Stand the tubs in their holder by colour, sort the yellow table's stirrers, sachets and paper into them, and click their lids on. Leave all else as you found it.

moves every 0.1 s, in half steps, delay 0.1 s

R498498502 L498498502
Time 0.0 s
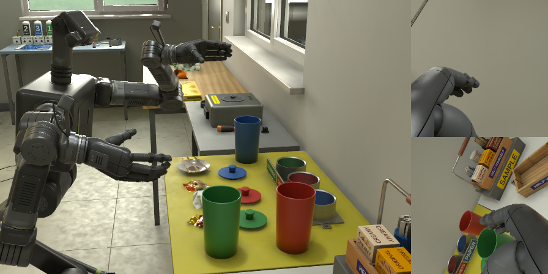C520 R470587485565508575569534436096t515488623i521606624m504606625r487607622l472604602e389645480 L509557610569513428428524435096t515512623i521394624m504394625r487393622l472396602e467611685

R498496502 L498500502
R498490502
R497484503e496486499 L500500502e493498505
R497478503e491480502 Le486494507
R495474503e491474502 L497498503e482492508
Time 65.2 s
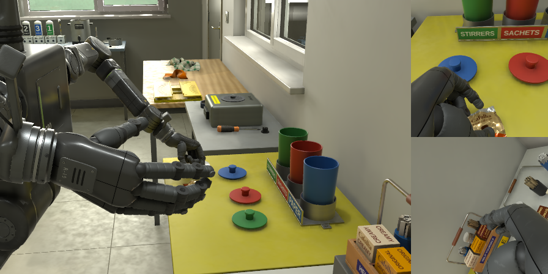C520 R492548382565508575569534436096t515488623i521606624m504606625r487607622l472604602e403602376 L492649591524585453411500453016t515475625i515431625m507457574r490460566l478461559e406562637

hold
L502500500
hold
L502500500
L502508500t500506500i500495500
L502520500t500511500i500489500
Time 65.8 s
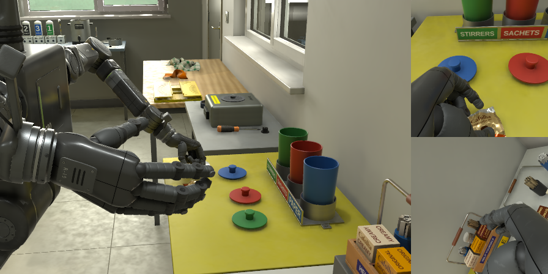C520 R492548382565508575569534436096t515488623i521606624m504606625r487607622l472604602e403602376 L493649591525585453411500453016t515475625i515431625m507457574r490460566l478461559e406563637

L502534498t500516499i500485500
L502544498500500498500t500517500i500483500
L500544498t500518500i500483500
L500534500t500513500i500487500
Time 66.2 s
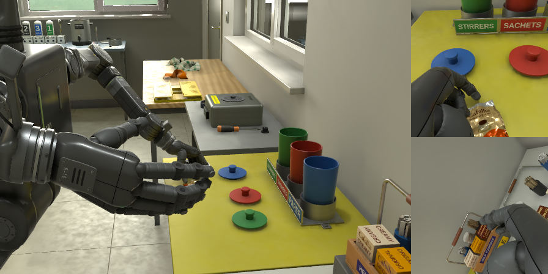C520 R492548382565508575569534436096t515488623i521606624m504606625r487607622l472604602e403602376 L493656591525584452411500454044t514493625i515412625m507457574r490460566l478461559e407568637

L502520500500500500500
L502508500
Lt500501500
hold
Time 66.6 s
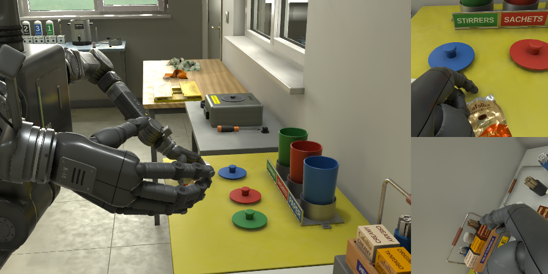C520 R492548382565508575569534436096t515488623i521606624m504606625r487607622l472604602e403602376 L493660591525584452411500454059t516503624i515402625m507457574r490460566l478461559e407572636

hold
Lt499495500i500506500
Lt499489500i500511500
Lt499488500i500512500
L502504500t498488500i500513500
Lt498488500i500513500
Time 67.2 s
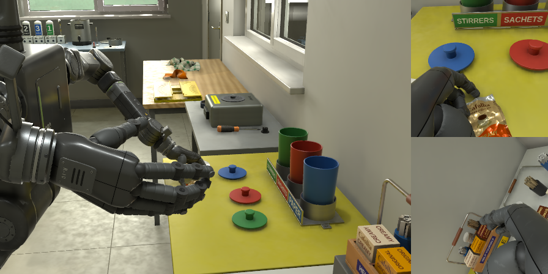C520 R491548382565508575569534436096t515488623i521606624m504606625r487607622l472604602e403602376 L493660591525584452411500454046t517495625i515412625m507457574r490460566l478461559e407572636

Lt498489500i500512500
Lt498490500i499512500
Lt498490500i499512500
Lt498491500i500512500
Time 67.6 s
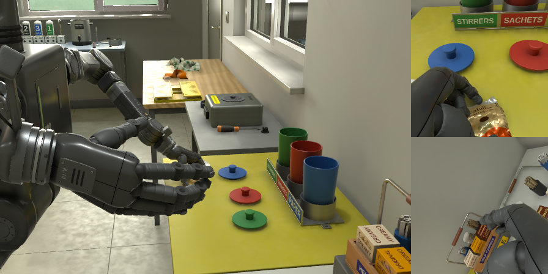C520 R491548382565508575569534436096t515488623i521606624m504606625r487607622l472604602e403602376 L493659591525584452411501454029t517485625i515425626m507457574r490460566l478461559e407572636

Lt498490500i500513500
Lt498489500i500513500
Lt498488499i500507499
Lt498490499i500505499
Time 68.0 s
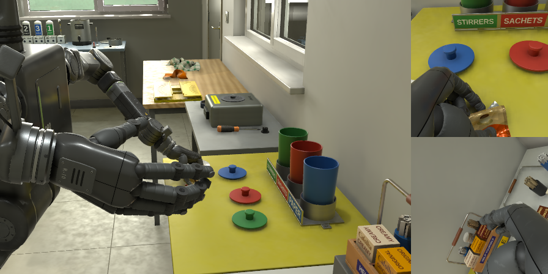C520 R491548382565508575569534436096t515488623i521606624m504606625r487607622l472604602e403602376 L493659591526584452411501454011t517474625i515439626m507457574r490460566l478461559e407572636

Lt499492498i502510497m500500499r500500499l501500499
Lt499487496i503516495m500500497r500500497l501499497
Lt500483493i504520492
Lm500500497r500500497l501500497
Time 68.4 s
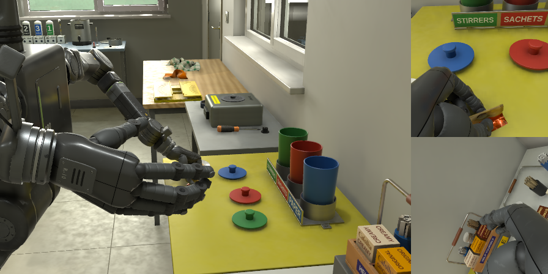C520 R492548382565508575569534436096t515488623i521606624m504606625r487607622l472604602e403602376 L493660591525584452411500454000t518464623i518450623m507457572r490460564l479461557e407572636

Lt499486495m500500497r500500497l501500498
Lm500500497l500500498
Lm500500497r500500497l500500498
Lt499485495i502514494m500500497l500500498
Lt499486495i502513495m500500497r500499497l500499498
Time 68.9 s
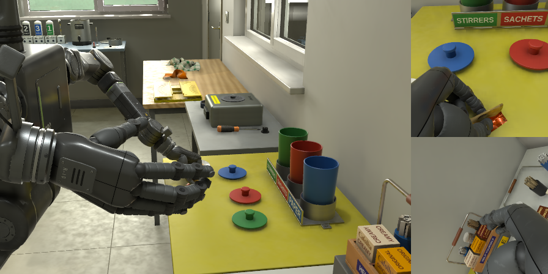C520 R491548382565508575569534436096t515488623i521606624m504606625r487607622l472604602e403602376 L493660591525584452411500454000t518464623i518450623m507457568r490460560l479460554e407572636

L500496500t499487496m500500497l500499498
L500488500i500512495m500500497r500499498
L502476500t498490497i500509497m500499498r500499498l500499499
L504462501t498494499i499505499l500499499
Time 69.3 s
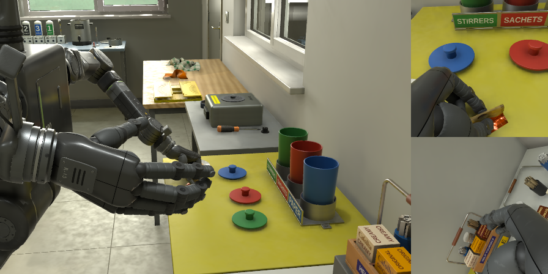C520 R492548382565508575569534436096t515488623i521606624m504606625r487607622l472604602e403602376 L493658591525584452411500454000t518465623i519451624m507456564r490459557l478459552e407572636

L502442500t498495499i499503499r499498499
L502430500i500504499r499499500
L502438500m500500501r500499501l500500501
L502458500r500500501
